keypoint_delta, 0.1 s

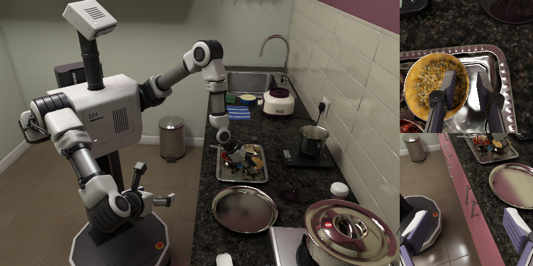R -122 589 652, 34 48 81, 93 -6 -35, 90. L 226 753 1004, 66 75 3, -15 18 -97, 28. Camera 801, 0 50 86, 100 0 0

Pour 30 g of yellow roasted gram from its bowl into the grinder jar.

R500500500495500502504499498 L499504501501500499501500499
